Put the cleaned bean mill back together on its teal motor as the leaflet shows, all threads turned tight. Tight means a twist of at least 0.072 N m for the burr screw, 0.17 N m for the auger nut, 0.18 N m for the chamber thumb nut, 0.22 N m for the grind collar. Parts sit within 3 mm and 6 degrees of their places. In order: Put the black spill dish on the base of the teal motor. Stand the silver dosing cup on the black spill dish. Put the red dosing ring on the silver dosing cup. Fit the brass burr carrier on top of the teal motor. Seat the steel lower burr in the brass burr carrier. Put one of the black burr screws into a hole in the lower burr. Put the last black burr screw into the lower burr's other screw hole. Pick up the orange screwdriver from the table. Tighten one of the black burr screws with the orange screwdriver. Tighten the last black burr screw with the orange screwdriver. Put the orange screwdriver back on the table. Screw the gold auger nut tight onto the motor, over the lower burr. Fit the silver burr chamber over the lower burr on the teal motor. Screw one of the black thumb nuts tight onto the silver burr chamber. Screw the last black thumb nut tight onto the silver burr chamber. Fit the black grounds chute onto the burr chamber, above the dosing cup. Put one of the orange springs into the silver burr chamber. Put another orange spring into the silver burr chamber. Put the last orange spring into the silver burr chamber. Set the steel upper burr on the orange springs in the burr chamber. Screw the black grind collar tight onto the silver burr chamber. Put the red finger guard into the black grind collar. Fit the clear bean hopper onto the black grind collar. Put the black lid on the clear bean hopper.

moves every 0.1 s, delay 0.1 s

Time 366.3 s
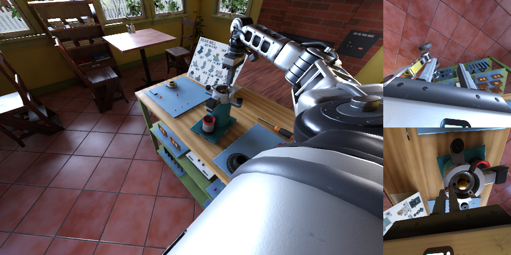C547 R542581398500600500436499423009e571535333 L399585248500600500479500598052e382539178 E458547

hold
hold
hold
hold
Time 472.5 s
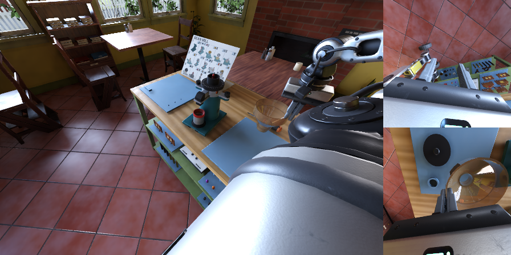C547 R581580340501600500407501537003e605499277 L399585248500600500479500598052e382539178 E458547

R482476519500444501500e501510516
R482477520500445501500e501511517
R482476520501445500500e499512520
R481476519500445500500e498512522
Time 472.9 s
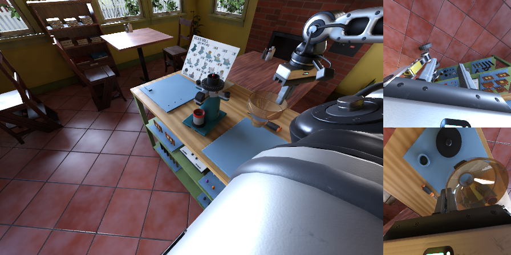C547 R572568350501600500416501446003e605504285 L399585248500600500479500598052e382539178 E458547

R481476519500445500500e497513523
R482477520500445501500
R482477520500444501500
R482476520500444500500
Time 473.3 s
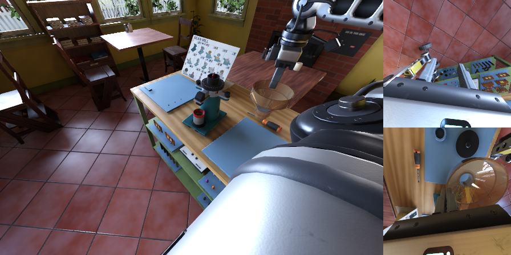C547 R565558357500600500475500403003e603509297 L399585248500600500479500598052e382539179 E458547

R482476519500445500500
R482477518500447500500
R484480516500452500500e485508526
R490488510500471500500e490501515
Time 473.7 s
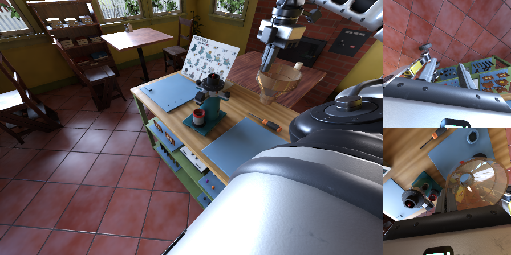C547 R557548366500600500556500417003e597515309 L399585248500600500479500598052e382539178 E458547

R496497503500490500500
R500499500
hold
hold
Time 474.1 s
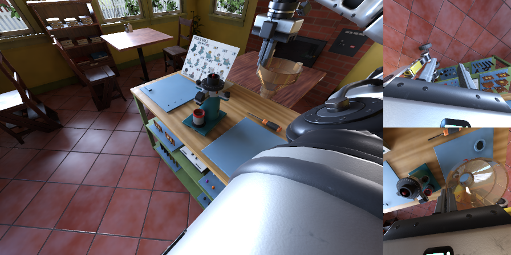C547 R557548366500600500559500419003e597515310 L399585248500600500479500598052e382539178 E458547

R500500500
B503500500
B512500500
B525500500
B537500499
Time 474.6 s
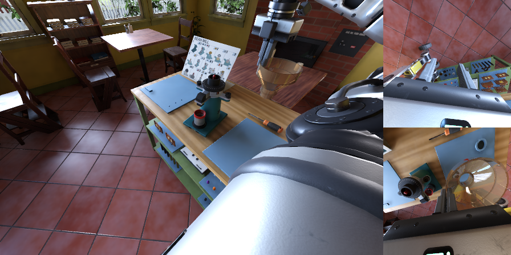C547 R556548366500600501558501419003e598515309 L399585248500600500479500598052e383539177 E458547

B547500499
B555500499
R499500500499500500500 B560500499
R499500501 B563500499
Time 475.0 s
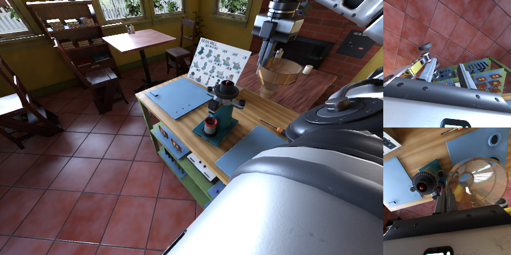C547 R556548366500600500558500419003e596515310 L399585248500600500479500598052e382539179 E458547

B562500499
B559500499
B554500499
B546500499
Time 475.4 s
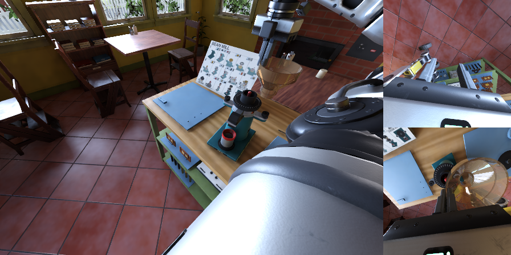C547 R557548366500600500558500419003e597515310 L399585248500600500479500598052e382539178 E458547

B536500499
B524500499
B511500500
hold
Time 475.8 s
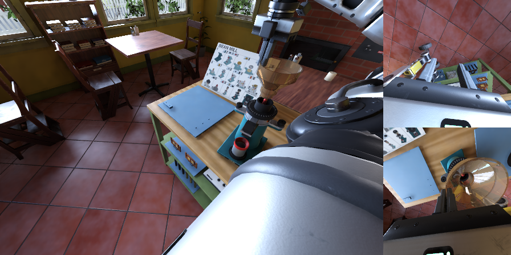C547 R557548366500600500558500419003e597515310 L399585248500600500479500598052e382539178 E458547

hold
hold
hold
hold
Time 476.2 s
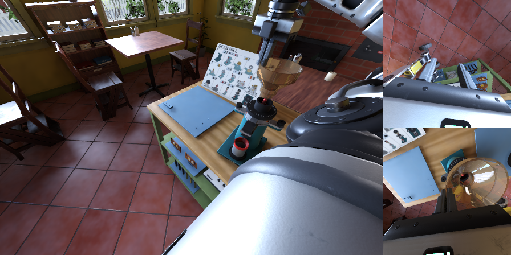C547 R557548366500600500558500419003e596515310 L399585248500600500479500598052e382539178 E458547

hold
R502503499
R504506498
R503505498
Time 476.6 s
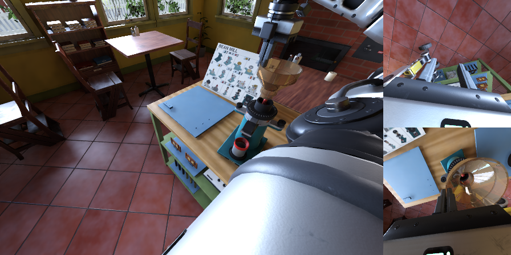C547 R557549366500600500559500419003e597514309 L399585248500600500479500598052e382539178 E458547

R501503499
R500505500
R500508500
R500510500
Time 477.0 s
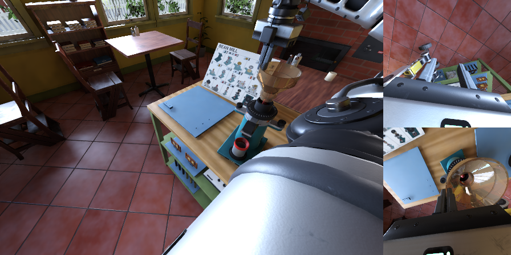C547 R557552366500600500558500419003e598513308 L399585248500600500479500598052e382539178 E458547

R500509499
R501505499
R501501500
hold
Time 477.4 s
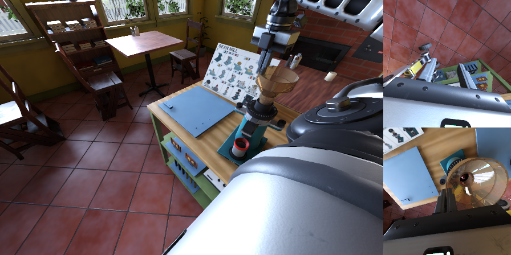C547 R558554366500600500558500419003e598513307 L399585248500600500479500598052e382539179 E458547

hold
R499506500
R500511500
R500508500
R500503499500500500516
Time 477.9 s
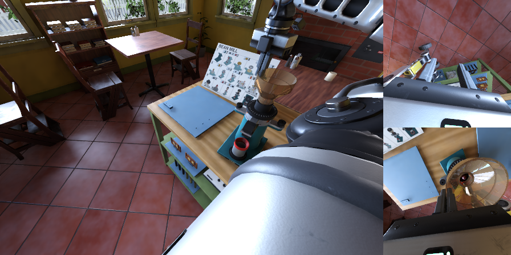C547 R558557366500600500558500419003e598512307 L399585248500600500479500598052e382539178 E458547

R500501499
hold
hold
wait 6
R500483500
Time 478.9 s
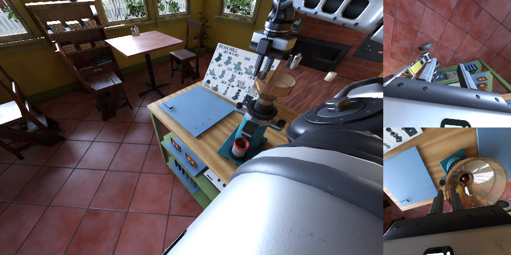C547 R558558366500600500558500419019e598512307 L399585248500600500479500598052e382539179 E458547

R501468497
R502469485500498500500e503483488
R504476470500496500500e508470472
R506483455500494500500e513471457
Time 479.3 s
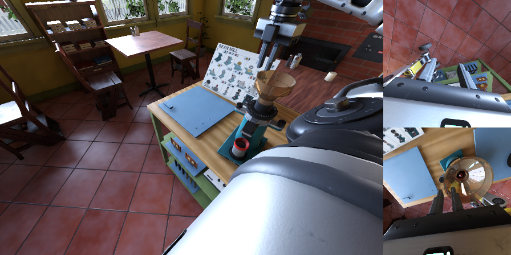C547 R558547361500600500560500420019e600506302 L399585248500600500479500598052e382539178 E458547

R507492445500492500525
R508505443500492500500
R507518448499492501500
R505535461499492501500
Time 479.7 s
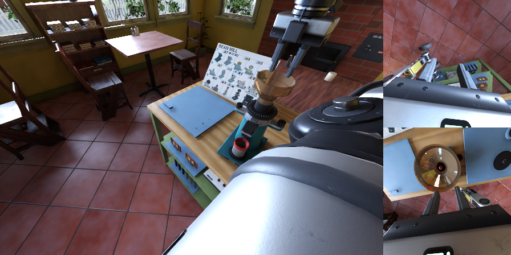C547 R562547336500600501570500428044e606501279 L399585248500600500479500598052e382539179 E458547

R503548474499492500500
R502546482499493500500
R501535487499494500500
R501519493500497500500
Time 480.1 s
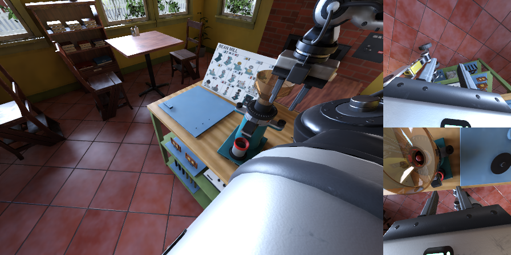C547 R563564327500600500576500435044e608504271 L399585248500600500479500598052e382539178 E458547

hold
hold
hold
R500500500
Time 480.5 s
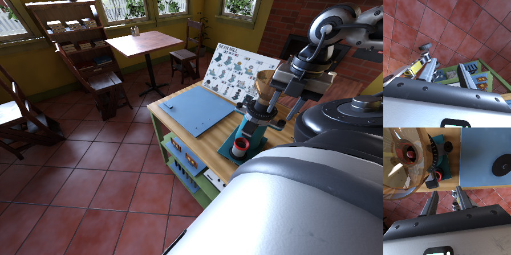C547 R563567326500600500577500437044e608505270 L399585248500600500479500598052e382539179 E458547

B499500500
B494500500
B484500500
B473500500
B462500500
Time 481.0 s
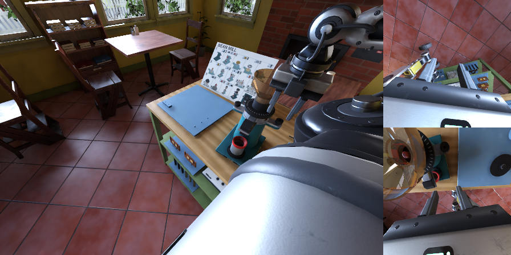C547 R563567326500600500577500437044e608504270 L399585248500600500479500598052e382539178 E458547

B453500500
B446500500
B441500500
B437500500
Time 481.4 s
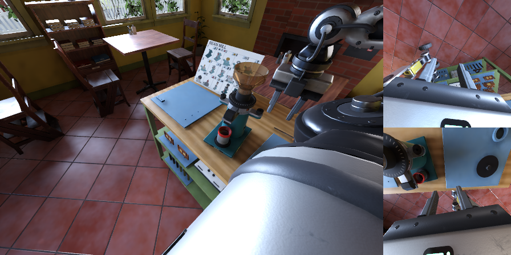C547 R563567326500600500577500437044e606505273 L399585248500600500479500598052e380539181 E458547

B435500500
B434500500
B436500500
B441500500
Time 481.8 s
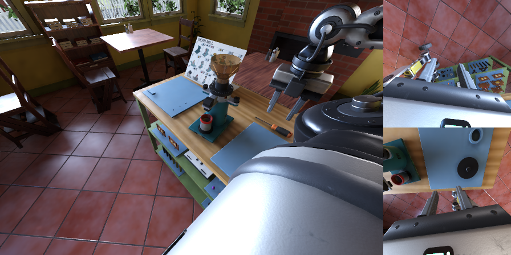C547 R563567326500600500577500437044e608505271 L399585248500600500479500598052e382539179 E458547

B447500500
B454500500
B463500500
B473500500
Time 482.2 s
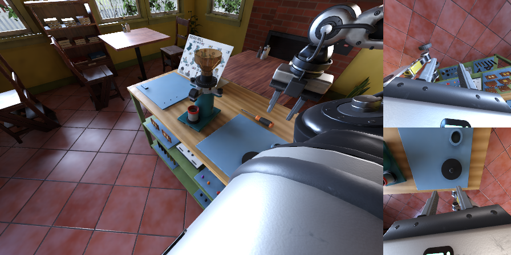C547 R563567326500600500577500437044e608505271 L399585248500600500479500598052e382539179 E458547

B483500500
hold
hold
hold
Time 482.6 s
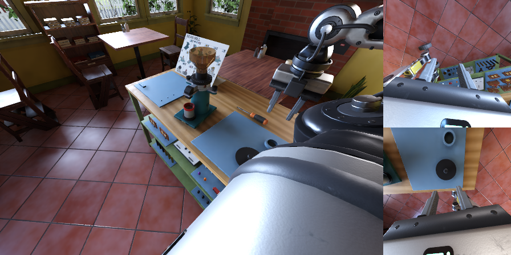C547 R563567326500600500577500437044e608505270 L399585248500600500479500598052e382539178 E458547

hold
hold
hold
hold
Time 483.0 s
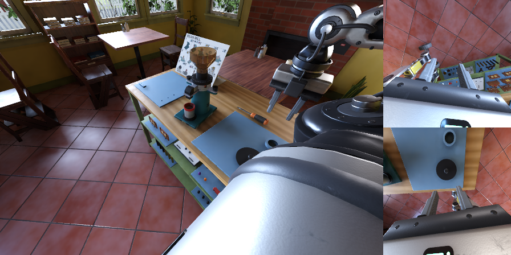C547 R563567326500600500577500437044e608505271 L399585248500600500479500598052e382539179 E458547

R500516500
R500534500
R499547501
R499554501
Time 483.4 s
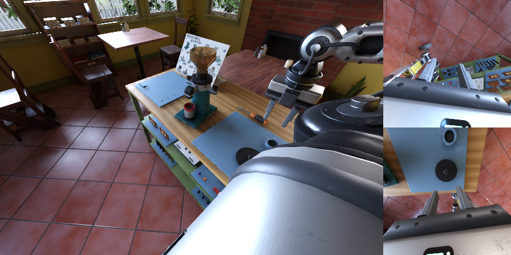C547 R563580327500600500577500437044e608505274 L399585248500600500479500598052e382539179 E458547

R499558501e499510526
R499559501e498513530
R499558501e496515532
R499555501
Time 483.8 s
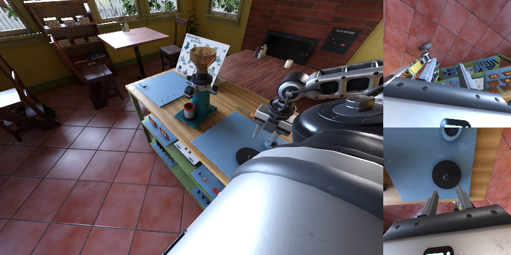C547 R562606327500600500577500437044e607511287 L399585248500600500479500598052e382539178 E458547

R499546501
R500535500
R500519500
R500506500
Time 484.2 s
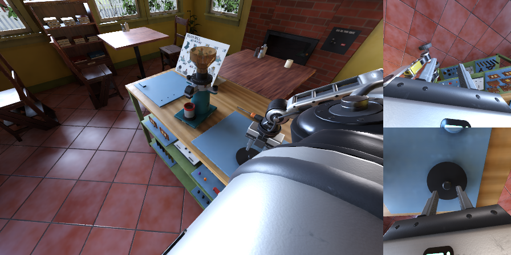C547 R562622327500600500577500437044e604516298 L399585248500600500479500598052e382539178 E458547

hold
hold
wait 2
R499499501
hold
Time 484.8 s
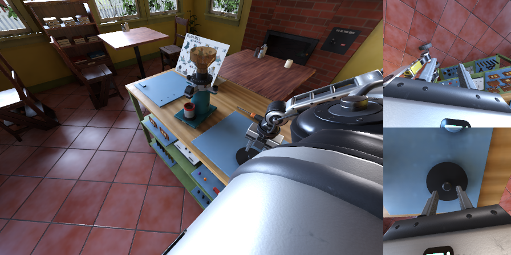C547 R562622327500600500577500437044e604516298 L399585248500600500479500598052e382539179 E458547

hold
hold
R500511500
R501522500
R501524500
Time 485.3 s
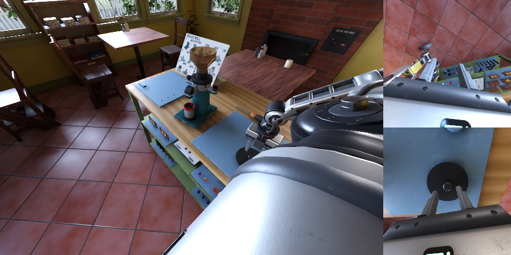C547 R562626327500600500577500437044e603518301 L399585248500600500479500598052e382539179 E458547

R500519500
R500512500
R500505500500500500471
hold
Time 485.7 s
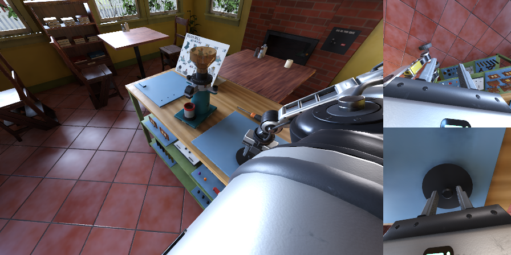C547 R562632327500600500577500437032e601520305 L399585248500600500479500598052e382539179 E458547

hold
hold
R500500500
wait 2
R500493500
R500484500
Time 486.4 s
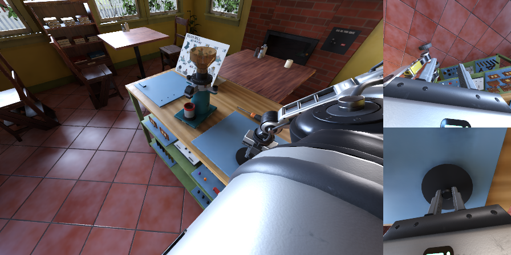C547 R562632327500600500577500437024e601520304 L399585248500600500479500598052e382539179 E458547

R501470503e510488479
R503457507e512485471
R504448511e511484468
R506443514e509486468
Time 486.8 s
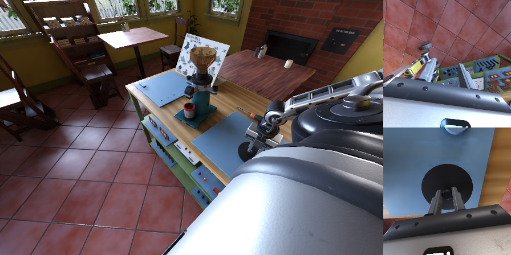C547 R563614330500600500577500437024e606514293 L399585248500600500479500598052e382539179 E458547

R506440516e506488473
R506439516e504491478
R507440517e503494484
R507440517e502497490
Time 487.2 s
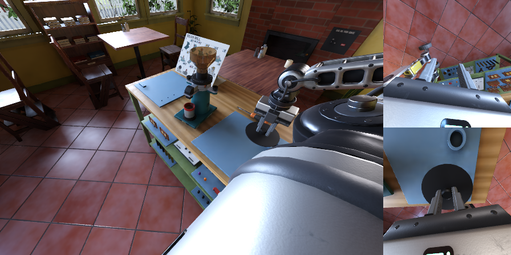C547 R566590336500600500577500437024e608509283 L399585248500600500479500598052e382539179 E458547

R506439517e501498496
R506440517
R506440517
R506442516
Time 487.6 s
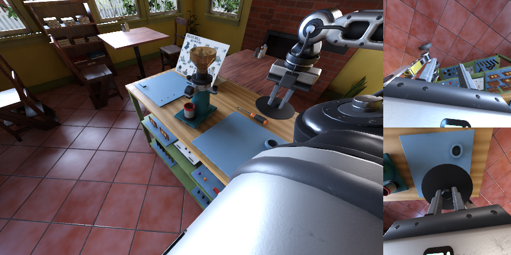C547 R569564343500600500577500437024e607508283 L399585248500600500479500598052e382539179 E458547

R505450514
R504461511e494488510
R502479506e495488505
R500493502e498494501
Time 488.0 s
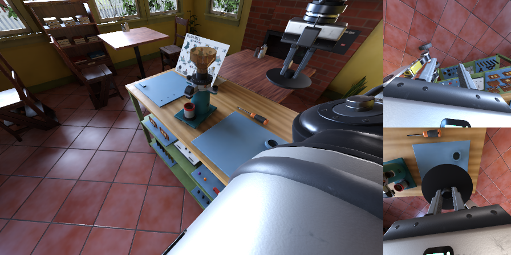C547 R571544348500600499577500437024e605505287 L399585248500600500479500598052e382539179 E458547

hold
hold
hold
hold
B503500500
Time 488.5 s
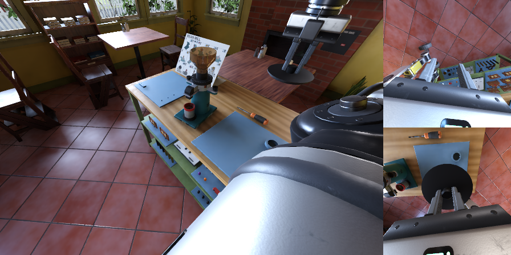C547 R571544349500600500577500437024e605504287 L399585248500600500479500598052e382539178 E458547

B510500500
B520500500
B531500500
B541500500
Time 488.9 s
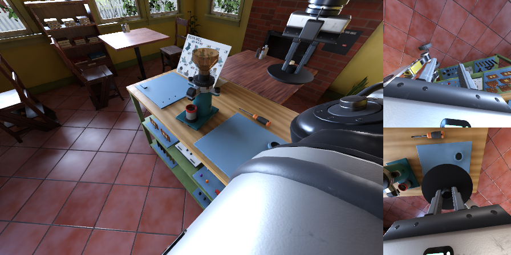C547 R571544349500600500577500437024e605504288 L399585248500600500479500598052e382539179 E458547

B549500499
B556500499
B561500500
B564500500
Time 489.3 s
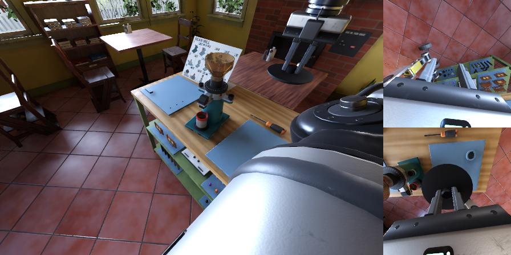C547 R571544349500600500577500437024e605504287 L399585248500600500479500598052e382539179 E458547

B566500500
B566500499
B564500499
B560500500
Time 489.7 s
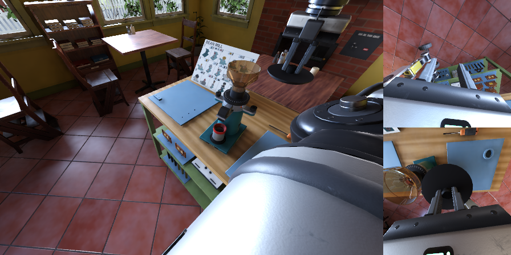C547 R571544349500600500577500437024e605504287 L399585248500600500479500598052e382539178 E458547

B555500500
B548500500
B540500499
B531500500
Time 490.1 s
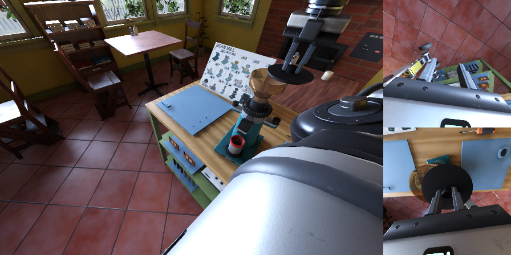C547 R571544349500600500577500437024e605504287 L399585248500600500479500598052e382539178 E458547

B522500500
B511500500
hold
hold
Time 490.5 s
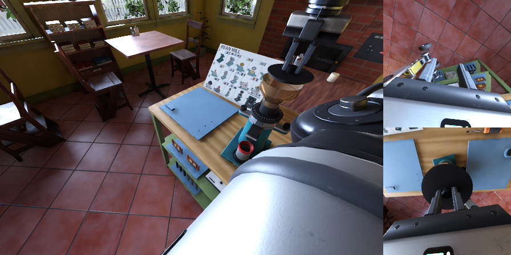C547 R571544349500600500577500437024e605504287 L399585248500600500479500598052e382539178 E458547

R498503501 B500500500
R495506505
R496506504
R499504501500501500500
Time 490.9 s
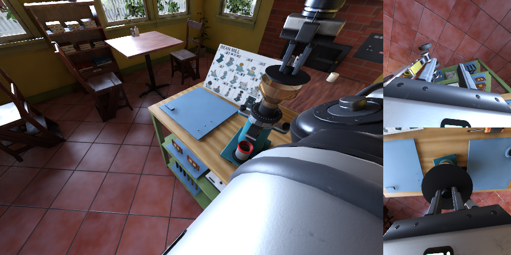C547 R570546350500600499577500437024e605505288 L399585248500600500479500598052e382539178 E458547

R500505500500505500500
R500508500500509500500
R500510500500511500500
R500509500500511500500
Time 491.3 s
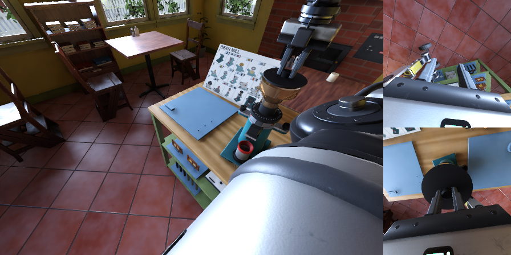C547 R569550350500600500568500427024e605504288 L399585248500600500479500598052e382539178 E458547

R500506500
R500502500500502500500
hold
hold
